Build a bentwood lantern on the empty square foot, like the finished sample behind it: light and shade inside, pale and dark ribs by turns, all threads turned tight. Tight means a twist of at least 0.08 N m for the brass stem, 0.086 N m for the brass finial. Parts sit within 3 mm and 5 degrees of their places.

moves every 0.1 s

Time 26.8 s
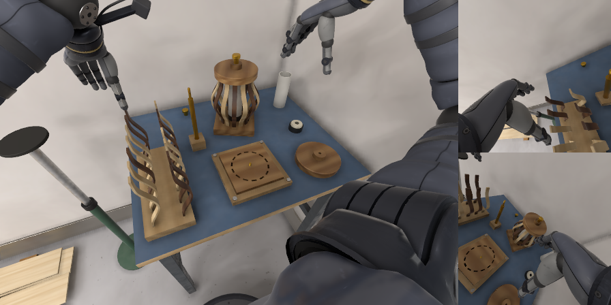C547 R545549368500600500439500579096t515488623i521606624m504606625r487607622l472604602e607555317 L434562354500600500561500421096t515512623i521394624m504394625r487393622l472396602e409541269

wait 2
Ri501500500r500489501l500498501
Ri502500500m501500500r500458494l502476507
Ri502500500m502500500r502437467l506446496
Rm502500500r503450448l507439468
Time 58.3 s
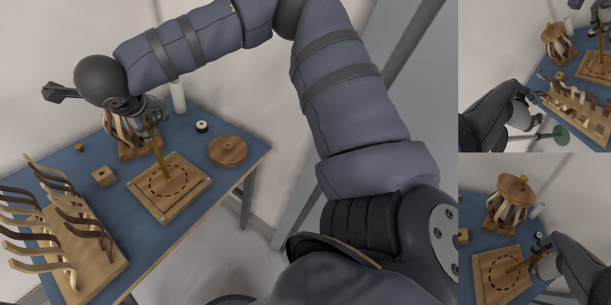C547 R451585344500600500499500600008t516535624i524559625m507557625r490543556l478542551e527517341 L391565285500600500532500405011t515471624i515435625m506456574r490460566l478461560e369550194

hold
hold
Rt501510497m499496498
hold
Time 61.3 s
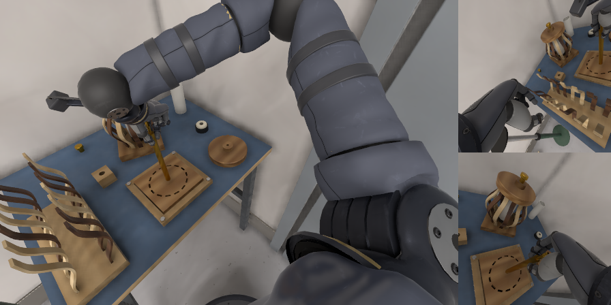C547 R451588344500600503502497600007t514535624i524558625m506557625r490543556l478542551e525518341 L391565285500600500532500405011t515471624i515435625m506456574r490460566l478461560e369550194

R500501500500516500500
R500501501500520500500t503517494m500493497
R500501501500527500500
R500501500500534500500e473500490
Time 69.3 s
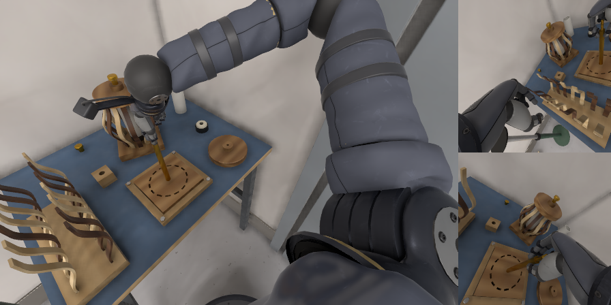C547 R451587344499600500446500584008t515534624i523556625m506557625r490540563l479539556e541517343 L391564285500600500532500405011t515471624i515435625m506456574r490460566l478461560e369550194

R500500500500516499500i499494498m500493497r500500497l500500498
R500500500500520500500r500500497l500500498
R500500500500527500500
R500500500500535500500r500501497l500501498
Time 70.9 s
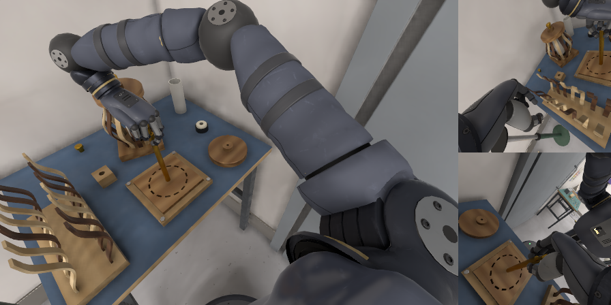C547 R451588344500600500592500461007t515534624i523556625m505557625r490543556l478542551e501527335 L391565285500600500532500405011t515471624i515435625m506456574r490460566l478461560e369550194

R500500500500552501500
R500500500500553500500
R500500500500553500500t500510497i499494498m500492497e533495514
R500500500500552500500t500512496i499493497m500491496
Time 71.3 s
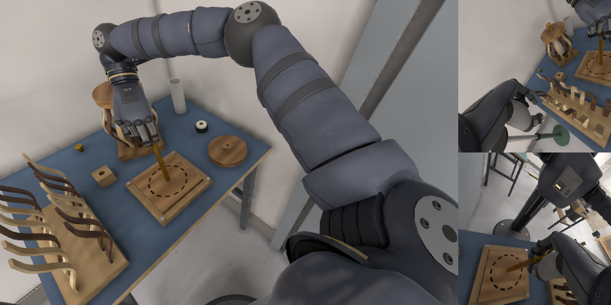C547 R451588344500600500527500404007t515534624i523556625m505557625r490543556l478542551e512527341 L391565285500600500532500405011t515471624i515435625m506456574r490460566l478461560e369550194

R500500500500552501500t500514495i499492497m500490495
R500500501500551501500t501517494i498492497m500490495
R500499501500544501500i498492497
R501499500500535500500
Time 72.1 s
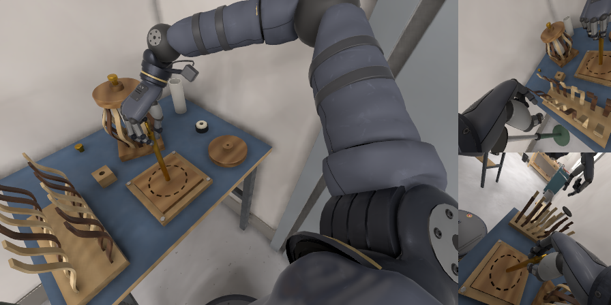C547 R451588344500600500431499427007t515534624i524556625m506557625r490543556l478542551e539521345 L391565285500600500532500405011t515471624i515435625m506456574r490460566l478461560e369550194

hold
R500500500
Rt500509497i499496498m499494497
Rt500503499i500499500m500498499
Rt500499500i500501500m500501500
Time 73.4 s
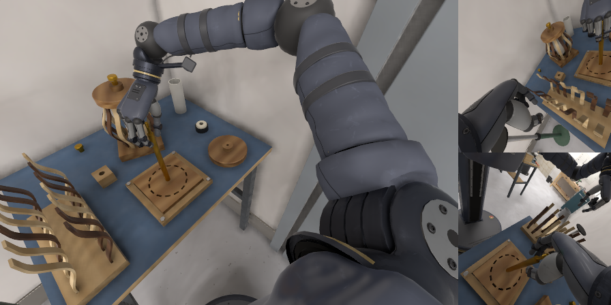C547 R451587344500600500464500407025t515527624i524566625m506567625r490541563l478540557e531525345 L391565285500600500532500405011t515471624i515435625m506456574r490460566l478461560e369550194

R500500499501456500500r500500502l501500502
R500500500500450500500r500500502l500500502
R499500500500448499500e454506486
R499500499500447499500r500499501l500499501
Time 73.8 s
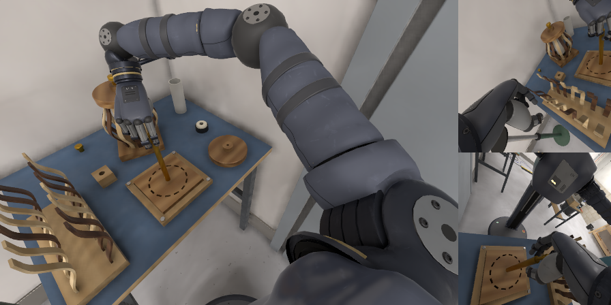C547 R451587344499600500537500407025t515527624i524566625m506567625r490541565l478540559e513529342 L391565285500600500532500405011t515471624i515435625m506456574r490460566l478461560e369550194

R500500499501447499500r500499501
R501500500501447499500
R501500500501447500500r500500501e481490487
R500500500501447500500
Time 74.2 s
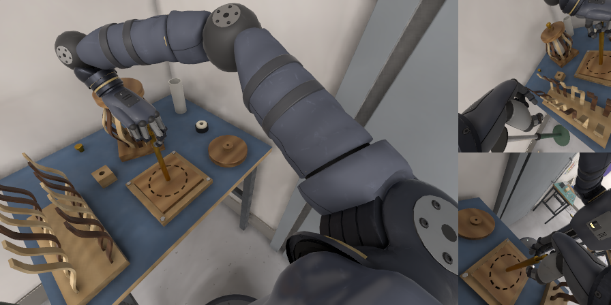C547 R451588344499600500592501462025t515527624i524566625m506567625r490540566l478539559e502528336 L391565285500600500532500405011t515471624i515435625m506456574r490460566l478461560e370550194

R500499500501447499500
R500499500501447499500e504484495
R500500500500448500500
R501500500500448500500
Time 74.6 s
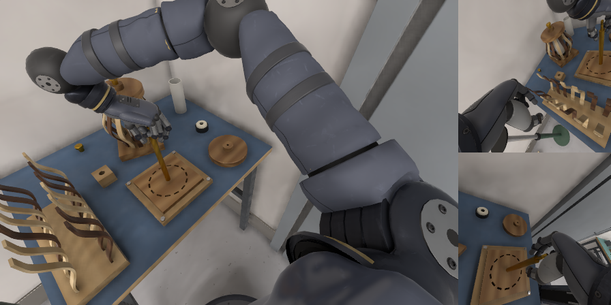C547 R451587344500600500592500539025t515527624i524566625m506567625r490540566l478539559e503521335 L391564285500600500532500405011t515471624i515435625m506456574r490460566l478461560e370550194

R501499500500447500500e520474498
R500499500500447500500
R500500499500448500500
R501500500500448500500
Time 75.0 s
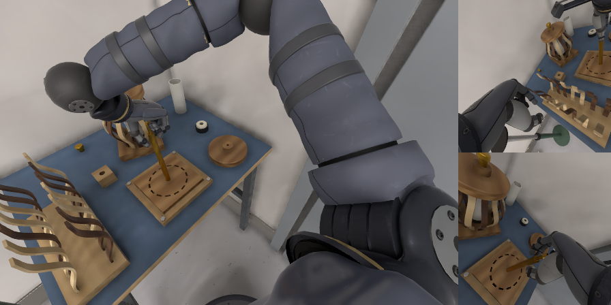C547 R451588344500600500544500590025t515527624i524566625m506567625r490540566l478539559e514514336 L391565285500600500532500405011t515471624i515435625m506456574r490460566l478461560e369550195

R501500501500448500500
R501500500500449500500
R500499499500457501500
R500499500500466501500
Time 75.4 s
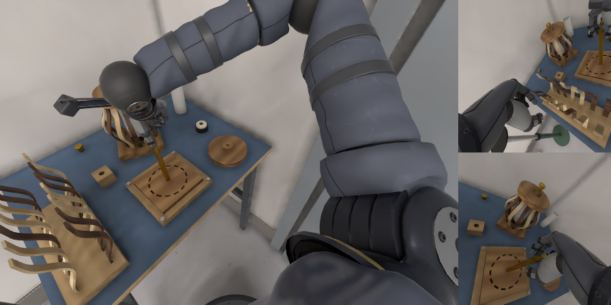C547 R451587344500600500466500594025t515527624i524566625m506567625r490540566l478539559e532515341 L391565285500600500532500405011t515471624i515435625m506456574r490460566l478461560e369550194

R500500500500475500500
R500501500500483500500
R500500500500491500500
hold
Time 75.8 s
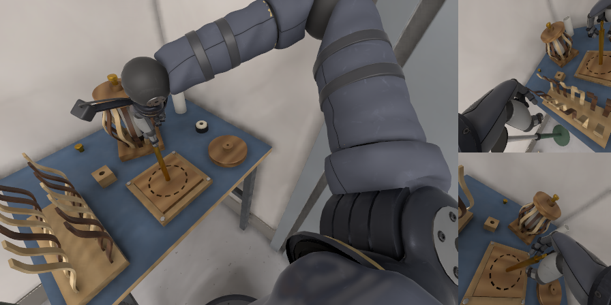C547 R451587344500600501446500584025t515527624i524566625m506567625r490540566l478539559e540518343 L391565285500600500532500405011t515471624i515435625m506456574r490460566l478461560e369550194

hold
hold
Rt500505500i499496500m500495500
hold
Rt500505500i500496500m500495500
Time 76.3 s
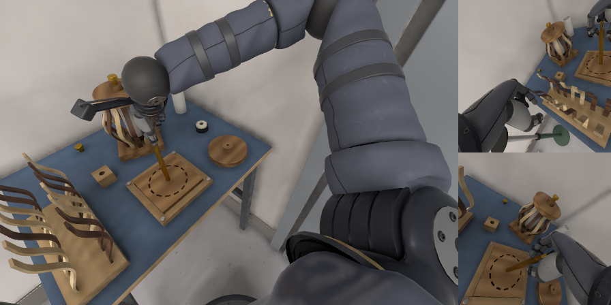C547 R451587344500600501447500584017t515531624i523563625m506563626r490540566l478539559e540518343 L391565285500600500532500405011t515471624i515435625m506456574r490460566l478461560e369550194

Rt500504500i500496500m500494500
Rt500504500i500496500m500495500
Rt500504500i500496500m500494500
Rt500499500i500495500m500499499
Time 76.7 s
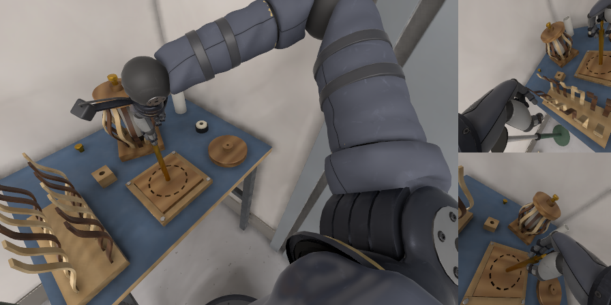C547 R451587344500600501447500585010t515533625i524559625m506558626r490540566l478539559e540518343 L391565285500600500532500405011t515471624i515435625m506456574r490460566l478461560e369550194

Rt500504499i500499500m500497499
Rt501511496i499497498m500495497r500500498l501500499
Rt502518494i498494497m500492496r500500497l501501497
R500501500500503500500t501514496i499495498m500493497
R500501500500508500500r500500497l501500497
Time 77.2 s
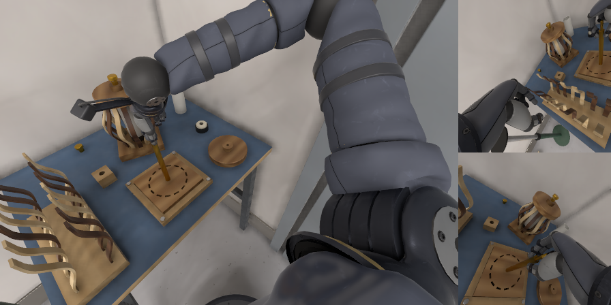C547 R451588344500600501448500586008t515535624i524558625m507557625r490540564l479540557e540518343 L391565285500600500532500405011t515471624i515435625m506456574r490460566l478461560e369550194

R500501500500514500500r500500497l500500498
R500501500499518500500t501514495i499494498m499492496l500500498e483493495
R500501500499523500500t502516494i498493498m499491496r500500497l500501498
R500501500500531500500t502518493l500501498
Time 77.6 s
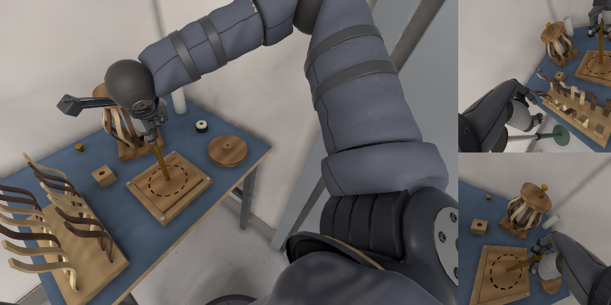C547 R451587344500600500468500595008t515535624i524558625m507557625r490540561l479540555e533515341 L391565285500600500532500405011t515471624i515435625m506456574r490460566l478461560e369550194

R500501500500540500500r500501497l500501498
R500501501500547500500i499492497l500501498
R500501501500551499500r500501498e457501487
R500501501500553499500
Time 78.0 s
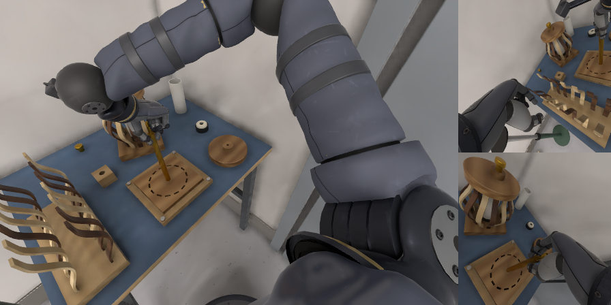C547 R451587344500600500539500592007t515535624i524557625m507557625r490541557l478541552e516514337 L391564285500600500532500405011t515471624i515435625m506456574r490460566l478461560e369550195

R500500500500553500500
R500500500500553500500m499491496r499501499
R501500501500553500500
R501500501500552500500e483514497
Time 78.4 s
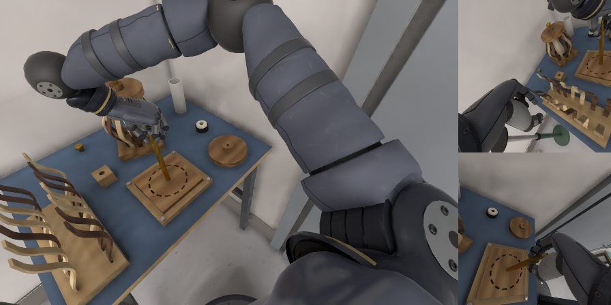C547 R451587344500600500594500535007t515535624i524557625m506557625r490542556l478541551e503520334 L391564285500600500532500405011t515471624i515435625m506456574r490460566l478461560e370550194

R501500500500552500500
R501500500500552501500
R501500500500552501500
R501500500500553500500
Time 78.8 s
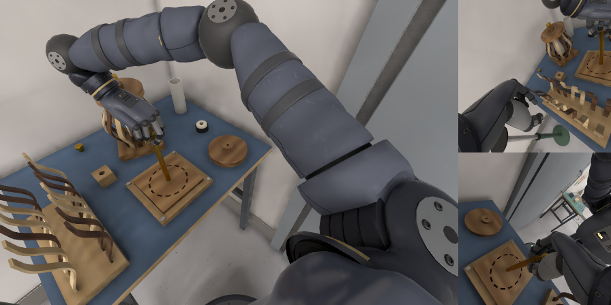C547 R451588344500600500594500467007t515535624i524558625m506557625r490542556l478541551e501526335 L391565285500600500532500405011t515471624i515435625m506456574r490460566l478461560e370550194

R501500500500553500500e516505511
R501500500500552501500
R501500500500552501500
R501500500500553501500
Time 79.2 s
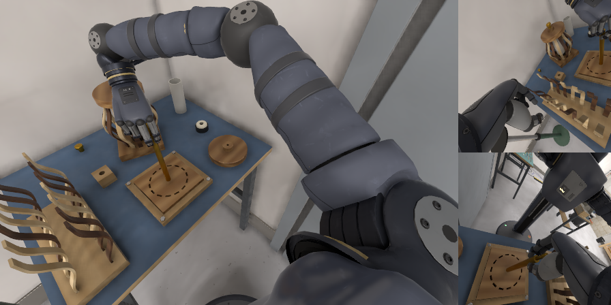C547 R451588344500600500543500410007t515535624i524558625m506556625r490542556l478541551e511528341 L391564285500600500532500405011t515471624i515435625m506456574r490460566l478461560e370550194

R501500500500553501500e546489512
R500500499500553501500t503517494r500501499
R500500499500548501500
R500500499500539501500
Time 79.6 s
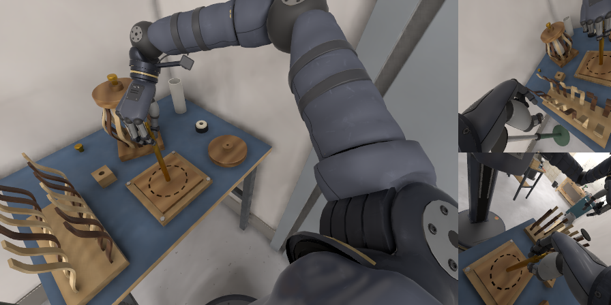C547 R451588344501600500465500406007t515535624i524558625m506556625r490543556l478541551e530523344 L391564285500600500532500405011t515471624i515435625m506456574r490460566l478461560e369550194

R500500499500530501500e530496502
R500500499500522500500
R500500500500513500500
hold
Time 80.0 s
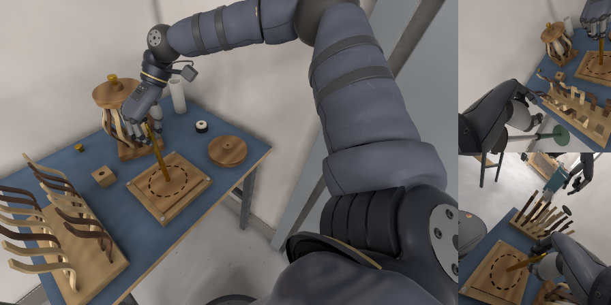C547 R451588344500600499430500428007t515535624i524558625m506556625r490543556l478541551e539521344 L391565285500600500532500405011t515471624i515435625m506456574r490460566l478461560e369550194

R500499499501501501500
hold
R500500500500500500500
Rt502509497i499496498m500496498
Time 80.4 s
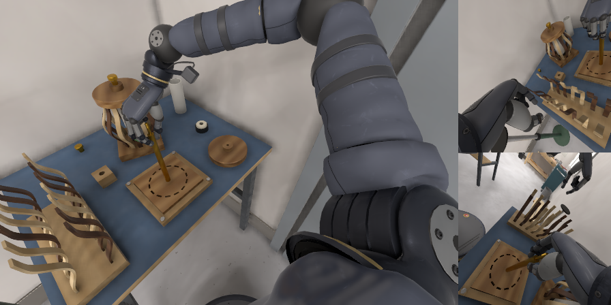C547 R451588344500600500429500430007t515535624i524558625m506556625r490543556l478541551e540521344 L391565285500600500532500405011t515471624i515435625m506456574r490460566l478461560e369550194

Rt500499500i500499500m500499500
Rt500498500i500501500m500502500
Rt500498500i500503500m500503500
R500500500500498500500t500497500i500504500m500504500
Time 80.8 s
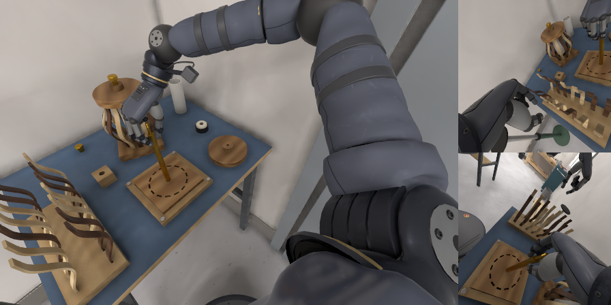C547 R451588344500600500429500430011t515533624i525559625m506558625r490543556l478541551e540521344 L391565285500600500532500405011t515471624i515435625m506456574r490460566l478461560e369550194

R500500500500494500500t500494500i500507500m500509500r500499502l500499502
R500500499500489500500r501497503l500499504
R500500500500484500500i499504500r500498506l500499503
R500500500500476500500r500499504l501499505
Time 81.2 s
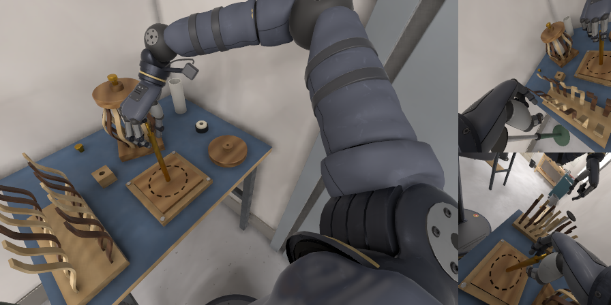C547 R451588344499600500441500419024t515527624i524566625m506567625r490540559l478540554e536523345 L391565285500600500532500405011t515471624i515435625m506456574r490460566l478461560e369550194

R500500500500468500500
R499500500501460500500r500500502l501499504
R499500500501452499500r500500502l500500502
R500500499500447499500r500500502
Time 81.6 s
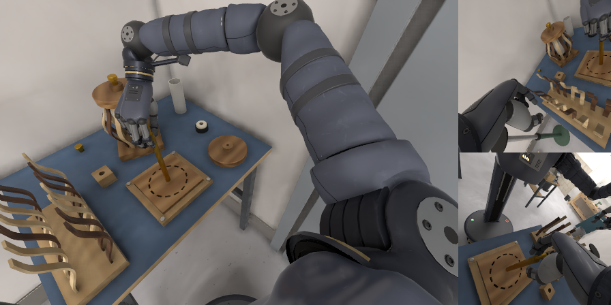C547 R451588344499600500496500400025t515527624i524567625m506567625r490540563l479539559e521528344 L391565285500600500532500405011t515471624i515435625m506456574r490460566l478461560e369550194

R500500499500446499500r500500502e454505485
R500500500501446499500r500500502
R500500500501446499500
R500500500501446499500
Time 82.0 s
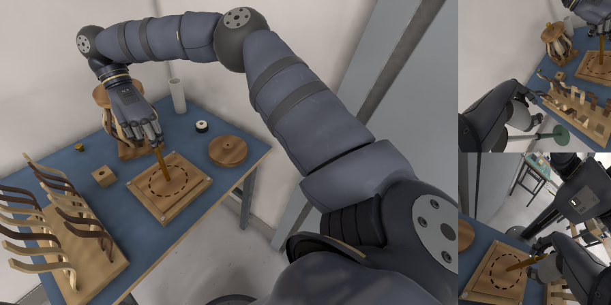C547 R451588344499600500570500429025t515527624i524567625m506567625r490540565l478539559e504530339 L391564285500600500532500405011t515471624i515435625m506456574r490460566l478461560e370550194

R500500500501446500500e485487487
R500500500501446500500
R501499500501446499500
R501499500500446499500
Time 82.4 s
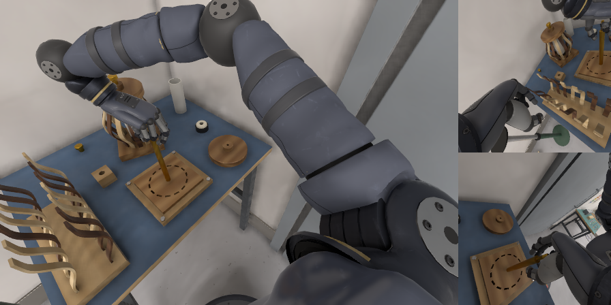C547 R451588344500600500600500502025t515527624i524567625m506567625r490540566l478539559e501524335 L391564285500600500532500405011t515471624i515435625m506456574r490460566l478461560e370550194

R500500500500446500500
R500500500500446500500e520477500
R500499500500446500500e524471498
R501499499500446500500
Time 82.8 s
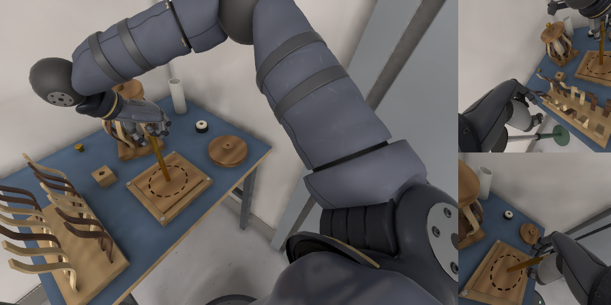C547 R451588344500600500566500575025t515527624i524567625m506567625r490540566l478539559e509515335 L391565285500600500532500405011t515471624i515435625m506456574r490460566l478461560e369550194

R501500499500446500500
R501500501500447500500
R501500501500447500500
R500500500500451501500
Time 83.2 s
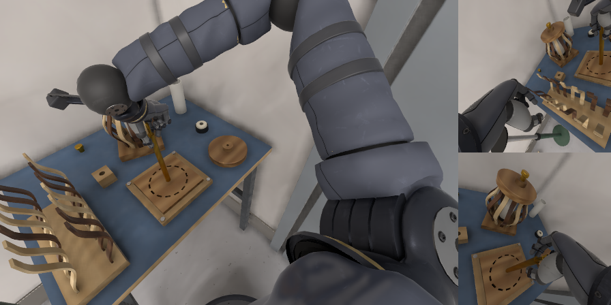C547 R451588344500600500490500600025t515527624i524567625m506567625r490540566l478539559e527514340 L391565285500600500532500405011t515471624i515435625m506456574r490460566l478461560e369550194

R500500499500460501500
R500500500500470500500
R500500501500479500500
R500500501500487500500
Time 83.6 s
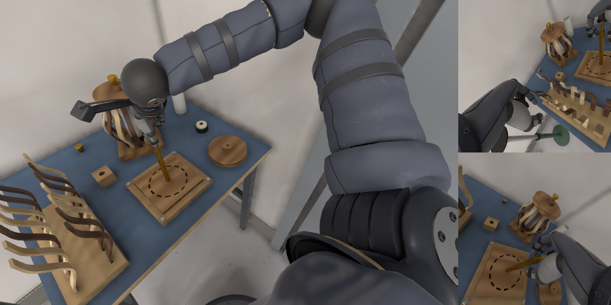C547 R451588344500600501445500583025t515527624i524567625m506567625r490540566l478539559e540518343 L391565285500600500532500405011t515471624i515435625m506456574r490460566l478461560e369550194

hold
R500499500499499501500
hold
R500500500500500500500
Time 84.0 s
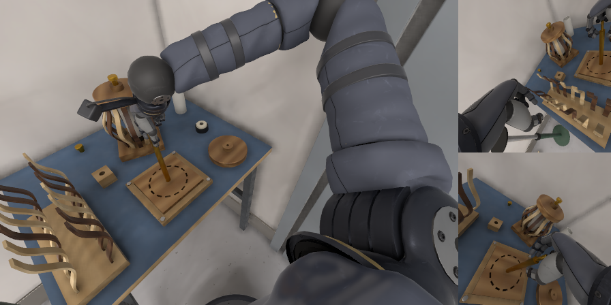C547 R451588344499600500441500580025t515527624i524567625m506567625r490540566l478539559e542518343 L391565285500600500532500405011t515471624i515435625m506456574r490460566l478461560e369550194

Rt500504500i500496500m501495500
hold
Ri500496500m500495500
Rt500503500i500496500m500495500
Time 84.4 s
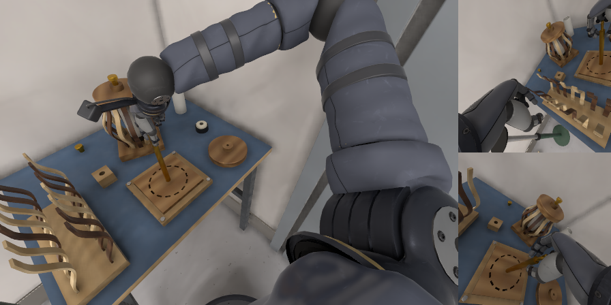C547 R451588344500600500441500580017t515530624i524563625m507562625r490540566l478539559e542518343 L391565285500600500532500405011t515471624i515435625m506456574r490460566l478461560e369550194

Rt500503500i500496500m500495500
Rt500503500i500496500m500495500
Rt500498500i500496500m500495500
Ri500496500m500494500
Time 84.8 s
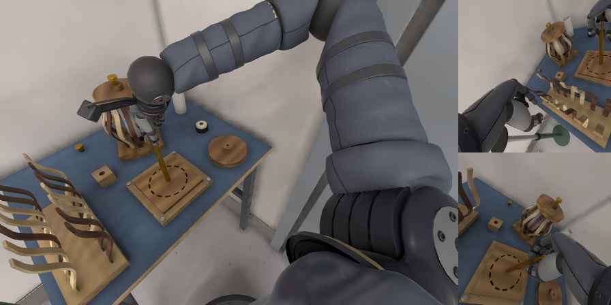C547 R451588344500600500441500580012t515530624i524558625m507556626r490540566l478539559e542518343 L391565285500600500532500405011t515471624i515435625m506456574r490460566l478461560e369550194

Ri500495500m500500499
Ri500495500
Rt501507499i499498499m499495498
Rt501513497i498496498m499492498r500500497l501500497
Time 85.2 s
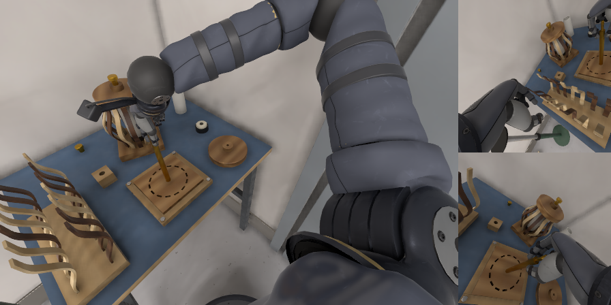C547 R451588344500600500441500580011t515530624i524555626m506556625r490540566l478539559e542518343 L391565285500600500532500405011t515471624i515435625m506456574r490460566l478461560e369550194

R501500499500503500500
R501501500500509500500t501512497i499494498m500493497r500500497
R500501500500514500500i499494497r500500497l501500498
R500501500500518500500l501500498
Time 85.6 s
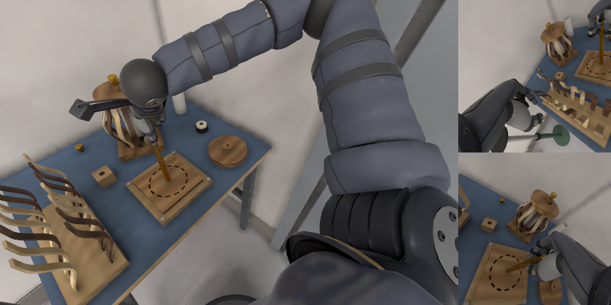C547 R451588344500600500454500589008t515532624i524555625m506554626r490540561l479540556e539518343 L391565285500600500532500405011t515471624i515435625m506456574r490460566l478461560e369550194

R500501499500524500500t501513496i498494497m499492496r500500497l500500498
R500501499500532500500t501515495i498493497m499491495r500500497l500500498e468491491
R500501500499541500500t501517494i498492497m499490495l500500498
R500500500499549499500r500501498l500501498
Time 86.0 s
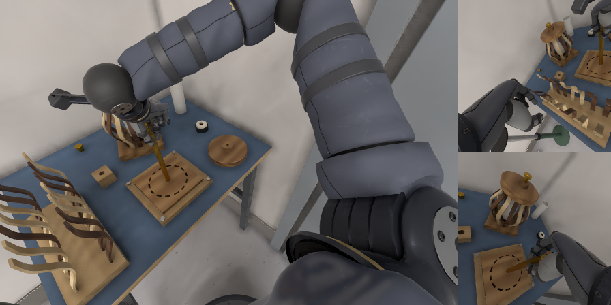C547 R451588344499600500505501600007t515533624i523556625m505554625r490540558l479540553e527514340 L391564285500600500532500405011t515471624i515435625m506456574r490460566l478461560e369550194

R499500500500553499500
R499500500500554499500t501516495r500501499l500501499e458504487
R500500500500554500500
R500500500500554500500r499501499l500501499
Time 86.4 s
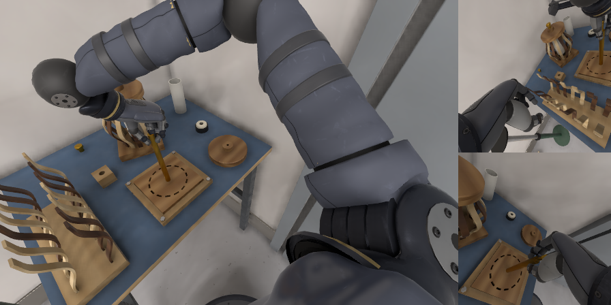C547 R451588344500600500576500565007t515533624i523556625m505554625r490541557l478541552e509516335 L391564285500600500532500405011t515471624i515435625m506456574r490460566l478461560e369550194

R499500500500554500500
R499500500500554500500
R499500500500554500500r500502499
R500500501500555500500e493514502
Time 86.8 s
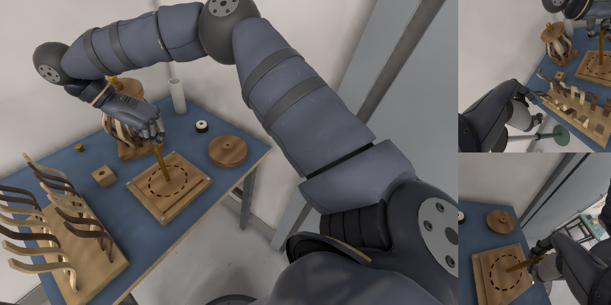C547 R451588344500600500600500499007t515533624i523556625m505554625r490542556l478542551e501524334 L391564285500600500532500405011t515471624i515435625m506456574r490460566l478461560e369550194

R500500501500554501500
R500500501500554501500
R500500501499554501500
R500500501499555501500
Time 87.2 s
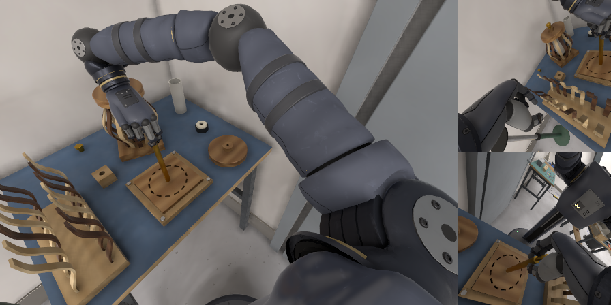C547 R451588344500600500568500426007t515533624i523556625m505554625r490543556l478542551e504528338 L391565285500600500532500405011t515471624i515435625m506456574r490460566l478461560e369550194

R500500501500555501500t500515495m500490495e534496515
R500500501500554501500
R501500501500554501500
R501500501500555501500
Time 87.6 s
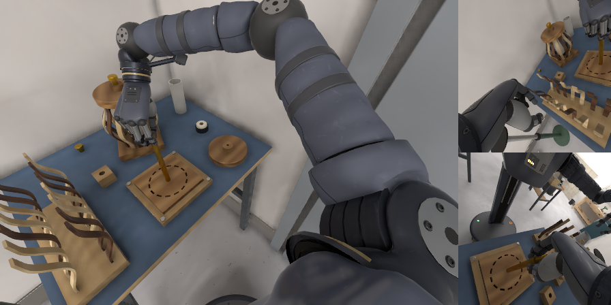C547 R451588344501600500483501402007t514533624i523556625m505554625r490543556l478542551e521526344 L391565285500600500532500405011t515471624i515435625m506456574r490460566l478461560e369550194

R501500501500550501500e546484503
R501500501500541501500e539489501
R501500501500531501500
R501499501500523501500
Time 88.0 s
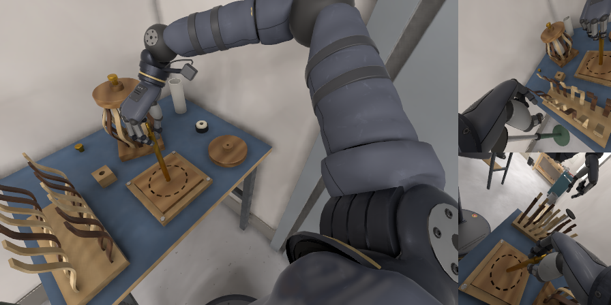C547 R451588344501600500436500423007t514533624i523556625m505554625r490543556l478542551e537521345 L391564285500600500532500405011t515471624i515435625m506456574r490460566l478461560e369550194

R501499501500514501500t500515495m501489494
R501499501500506501500
Rt499513496i499494498m500490495
Rt499515495i499493497
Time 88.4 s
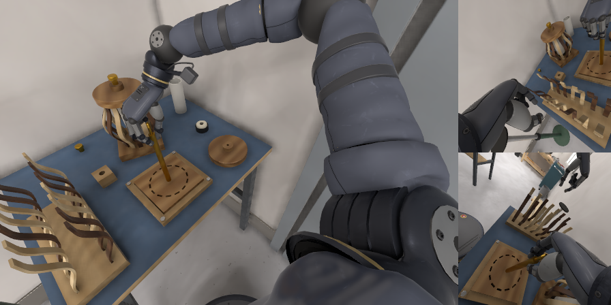C547 R451588344500600499426500433008t514533624i524556625m507554626r490543556l478542551e540520344 L391565285500600500532500405011t515471624i515435625m506456574r490460566l478461560e370550194

R501500500t499516494m498489494
Rt500508498i499496499m499494497
Rt501500500i499500500m501500500
Rt501498500i500502500m501502500
Rt501497500i500503500m501503500
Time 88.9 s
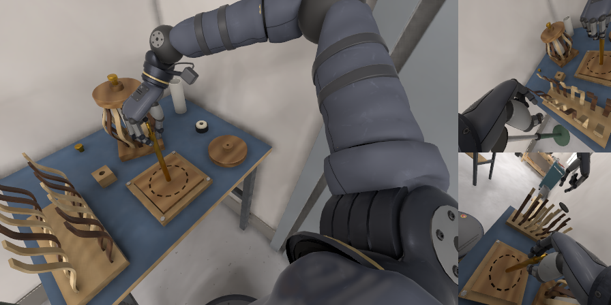C547 R451588344500600499426499432010t514531624i524557625m507555626r490543556l478542551e540520344 L391565285500600500532500405011t515471624i515435625m506456574r490460566l478461560e369550194

R500500500501498500500t500496500i500504500m500504500
R500500500500494500500t500494500i500508500m500511500r500499502l500499501
R500500500500489500500t500497500m500511499r500500504l500500503
R500500500500484500500m500507499r500499505l500499503
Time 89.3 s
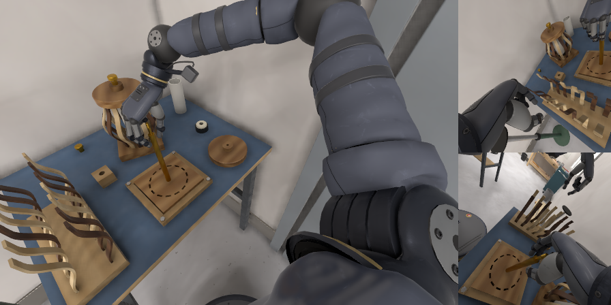C547 R451588344500600500431500428022t515526624i524563625m507564626r490543557l478541552e538521345 L391564285500600500532500405011t515471624i515435625m506456574r490460566l478461560e369550194

R500500500500476500500m499501500r500497505l501498506
R500500500500468500500t500501500r500497504
R500500500500460500500r500498503l500500503
R500500499501452499500r500500502l500500502
